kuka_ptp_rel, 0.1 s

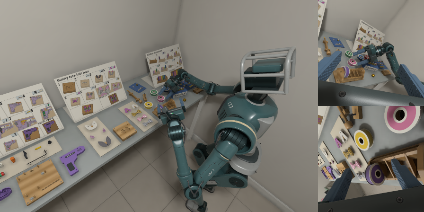R joints 51 25 -38 94 -116 80 78, 560 -63 108, 32 56 -76, -44 -62 -65, 77. L joints 12 38 22 135 -84 66 6, 400 202 302, 57 -82 -7, -74 -55 39, 110. Torso joints 325. Base. Camera 157 850 894, 32 -67 -67, -85 -51 11

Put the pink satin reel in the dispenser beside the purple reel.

R: PTP_REL {A1 0.28, A2 1.67, A3 -1.28, A4 -0.14, A5 0.25, A6 -1.51, A7 -9.60}
